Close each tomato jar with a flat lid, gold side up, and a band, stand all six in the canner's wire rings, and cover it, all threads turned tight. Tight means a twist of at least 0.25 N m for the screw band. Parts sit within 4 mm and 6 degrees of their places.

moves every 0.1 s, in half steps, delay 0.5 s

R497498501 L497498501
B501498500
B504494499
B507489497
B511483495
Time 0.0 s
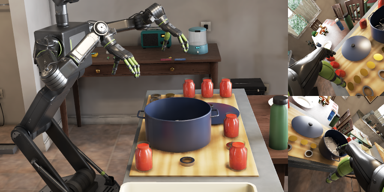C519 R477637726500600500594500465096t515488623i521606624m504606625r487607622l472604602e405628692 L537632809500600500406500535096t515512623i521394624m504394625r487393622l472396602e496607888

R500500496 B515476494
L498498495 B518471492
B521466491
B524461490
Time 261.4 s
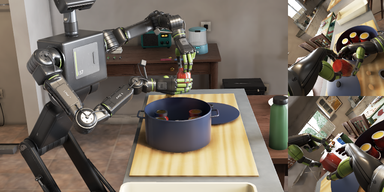C519 R541651742568509573573500432086t515496624i521597625m504597625r487598621l472598606e436672677 L544639744500600499459501591044t515483624i524424626m507423625r490457556l478458551e517599839

Rt500512500i500487500m500488500r500487500l500490504
Rt500512500i500488500m500488500r500487500
Rt500512500i500488500m500488500r500487500l500488502
Rt500511500i500489500m500488500r500488500l500488500
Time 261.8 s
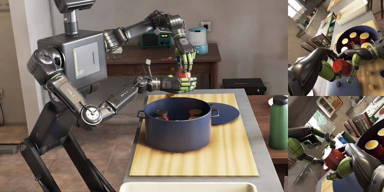C519 R545652746568509572573500431086t515496624i521597625m504597625r487598621l472598606e439670680 L544639743500600499459501591044t515483624i524424626m507423625r490457556l478458551e517599839

Rt500499500i500495500m500495500r500500501l500490499
Rt499507500i500498500m500501500r500499500l500502499
Rt500524497i500493499m500499499r501498500l501500500
Rt501538492i500485497m500494498r500495499l501498500
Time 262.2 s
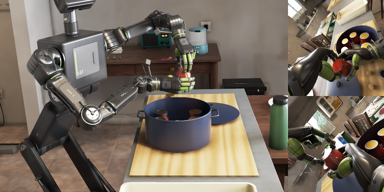C519 R545652746568509572573500431065t515506624i521586625m504587625r487586621l472590609e439670680 L544639743500600499459501591044t515483624i524424626m507423625r490457556l478458551e517599839

Rt502538491i500482497m500491498 Lt503483497
Rt502539490i500479496m501488497r500494499l500496501
Rm501489498l500495501
hold
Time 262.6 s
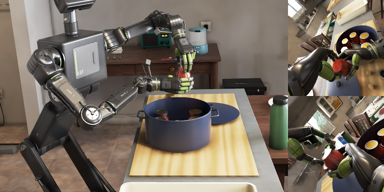C519 R545652746568509572573500431057t516507624i521580625m504580626r487581622l472581609e439670680 L544639743500600499459501591044t515483624i524424626m507423625r490457556l478458551e517599839

Rl501496500
hold
L496498500t502487498i499506499m499507498
Lt500496500i499502500m500503500
Lt500501500i500499500m500499500
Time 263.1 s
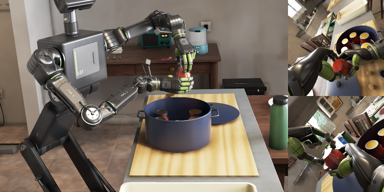C519 R545652746568509573573499432052t516512624i521579625m504579625r487581621l472582609e439670680 L544639743500600499459501591044t515482624i525424626m507423626r490457556l478458551e517599839

Lt500503500i500497500m500497500
Rt501538491i500481497m500490498l501495501 Lt501505500i500495500m500495500
Lt500510500i500490500m500491499r500502504l501501504
Lt500508500i499492499r500501503l500501503
Rt501537491l501497500 Li499496500m499497500r500502507l501502505
L498494499t500500499i499501500m499501500r500501504l500501503
L497470501t500499500i500502500m500502500r500500504
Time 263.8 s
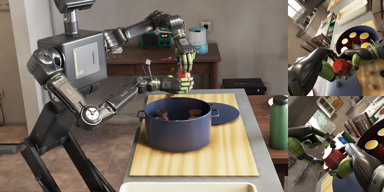C519 R545652746568509572573500431052t516512624i521579625m504579625r487581621l472582609e439670680 L544639743500600499459501591048t515484624i525421626m507421626r490457556l478458551e517599839

L499444508i500502500r500500502l500500502
L504428532500502500500m500501500r500500502
L508432558500504500500r500500502l501500502
R497496501t500536491l502496501 L512476583500504500500r500500502
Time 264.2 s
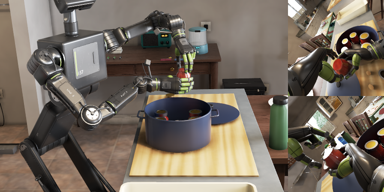C519 R545652746568509572573500431052t516512624i521579625m504579625r487581622l472582609e439670680 L544639743500600499459501591066t515493624i524412625m507412625r490458560l478460554e517599839

L517528598500504500500r500501501l501500501
L517562598500506500500r500501501l500500501
Rl502498500 L511574592
L505578589502506501500
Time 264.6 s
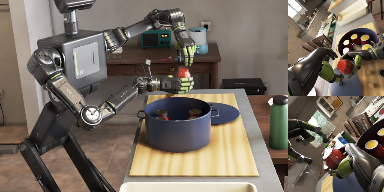C519 R545652746568509572573500431052t516512624i521579625m504579625r487581621l472582609e439670680 L545629746500600499459501591063t515492624i524414626m507414625r490459564l478461557e516598840

L499578589503506499500
L492578590501506498500e433560545
L485576591500506500500
L479574591500506500500
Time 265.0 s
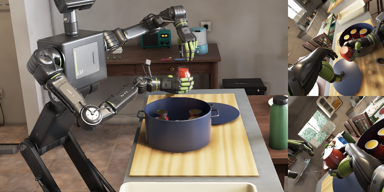C519 R545652746568509573573500431052t516512624i521579625m504579625r487581622l472582609e439670680 L548632766500600498462502593063t515492624i524415626m506415625r490460566l479461559e508608853

L474574591502506501500
L469574589e423548524
L465572587500504500500e423546517
L461570586500506500500e423542513
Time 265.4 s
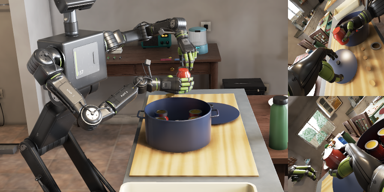C519 R545652746568509572573500431052t515512624i521579625m504579625r487581621l473583609e439670680 L549650786501600499466501594063t515492624i524415626m506415625r490460566l478461559e495620864

L459570587500506500500
L460566585500504500500
L462562579502504501500
L469550563
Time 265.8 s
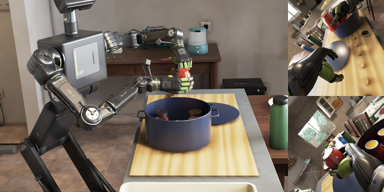C519 R545652746568509573573500431052t515512624i521579625m504579625r487581621l473583609e439670680 L544667806500600499470501595063t515492624i524415626m506415625r490460566l478461559e478631870

L479534543e473516497
L489516521501502498500
hold
L498498499
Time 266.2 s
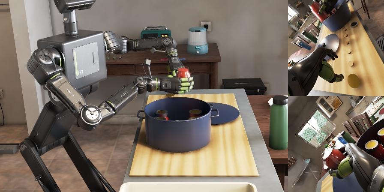C519 R545652746568509572573500431052t515512624i521579625m504579625r487581621l473583609e439670680 L535683824500600498473502596063t515492624i524415626m506415625r490460566l478461559e462639872

hold
hold
hold
hold
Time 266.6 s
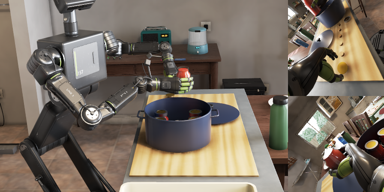C519 R545652746568509572573500431052t515512624i521579625m504579625r487581621l473583609e439670680 L530691834501600498475502597063t515492624i524415626m506415625r490460566l478461559e455642872

L499512497
Rt502535492i499482497r501494499l501497501 L501528498
L501536498
L499534497
Rt501536492l501499500 L499526497500498500500
L498516499
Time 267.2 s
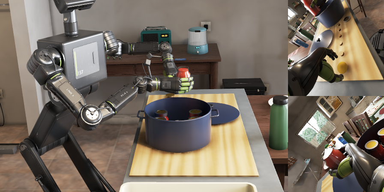C519 R545652746568509572573500431052t515512624i521579625m504579625r487581621l473583609e439670680 L531692835501600499475501597063t515492624i524415626m506415625r490460566l478461559e455642872

L498506499
hold
hold
Lt500495500i500504500m500505500
